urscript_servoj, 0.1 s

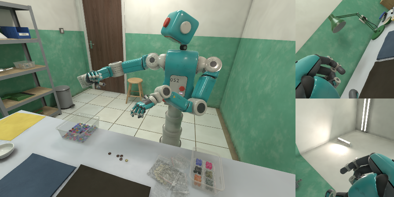R joints 26 75 -22 71 9 73 67, 360 -293 336, 62 73 -29, 3 35 94, 17, tips 10 12 82, 10 50 83, 4 29 49, -7 26 44, -14 25 39. L joints 34 -7 -53 102 -11 -62 30, 363 -142 210, 45 -28 -85, -72 45 -53, 16, tips 10 -13 72, 11 -49 73, 4 -29 49, -7 -26 44, -14 -26 39. Torso joints 364. Camera 792 23 522, -87 -24 -44, -28 96 4
servoj([0.4571, 1.3122, -0.3835, 1.2457, 0.1504, 1.2685, 1.1726]) # right
rq_move(186) # right
set_thumb([0.010, 0.012, 0.082]) # right
set_index([0.010, 0.050, 0.083]) # right
set_middle([0.004, 0.029, 0.049]) # right
set_ring([-0.007, 0.026, 0.044]) # right
set_little([-0.014, 0.025, 0.039]) # right
servoj([0.5927, -0.1239, -0.9255, 1.7755, -0.1891, -1.0841, 0.5207]) # left
rq_move(192) # left
set_thumb([0.010, -0.013, 0.072]) # left
set_index([0.011, -0.049, 0.073]) # left
set_middle([0.004, -0.029, 0.049]) # left
set_ring([-0.007, -0.026, 0.044]) # left
set_little([-0.014, -0.026, 0.039]) # left
set_torso([0.364])

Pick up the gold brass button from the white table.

servoj([0.4356, 1.3329, -0.3574, 1.2713, 0.1687, 1.2583, 1.1699]) # right
rq_move(184) # right
set_thumb([0.010, 0.011, 0.083]) # right
set_middle([0.004, 0.029, 0.050]) # right
set_ring([-0.007, 0.026, 0.043]) # right
set_little([-0.013, 0.025, 0.040]) # right
servoj([0.5937, -0.1375, -0.9119, 1.7926, -0.1907, -1.1017, 0.4963]) # left
rq_move(191) # left
set_thumb([0.011, -0.013, 0.072]) # left
set_index([0.010, -0.048, 0.073]) # left
set_middle([0.004, -0.029, 0.050]) # left
set_ring([-0.006, -0.026, 0.044]) # left
set_little([-0.013, -0.026, 0.039]) # left
set_torso([0.339])
